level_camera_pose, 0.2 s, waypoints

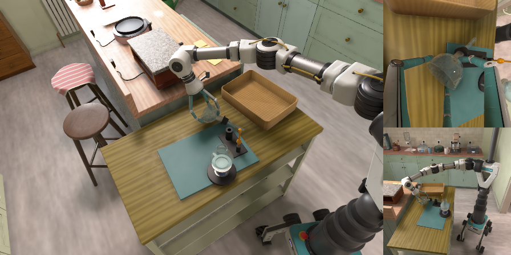R 11 885 771, 41 88 -24, -2 -25 -97, 79, tips 0 -46 198, 32 20 199, -46 28 199. Base. Camera 955, -7 78 62, 100 9 0
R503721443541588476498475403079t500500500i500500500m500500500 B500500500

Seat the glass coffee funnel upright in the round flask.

R502707442530593479509475404064t500528495i464478487m540476491
